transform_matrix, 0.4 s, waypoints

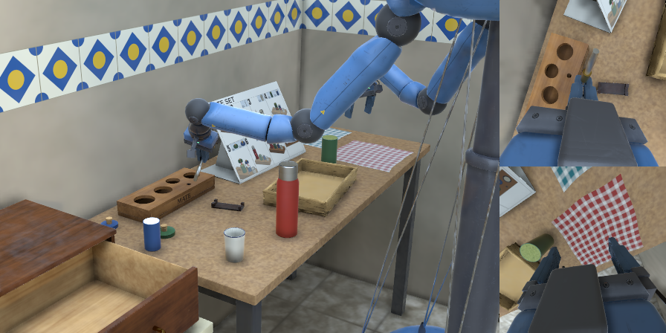R 603 -260 179, 17 -1 -99, -5 -100 0, 94. L 611 455 161, 43 -36 -83, -85 -48 -23, 7. Base. Camera -965 1555 866, 72 -59 -36, -63 -77 0
right matrix: 0.984 -0.053 0.169 0.603 -0.052 -0.999 -0.009 -0.260 0.170 0.000 -0.985 0.179; gripper: 0.094
left matrix: 0.313 -0.848 0.427 0.611 -0.801 -0.478 -0.362 0.455 0.511 -0.229 -0.829 0.161; gripper: 0.007
base: 0.000 0.000 0.000

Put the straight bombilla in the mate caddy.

left matrix: 0.491 -0.619 0.613 0.643 -0.472 -0.780 -0.411 0.472 0.732 -0.088 -0.675 0.164; gripper: 0.000
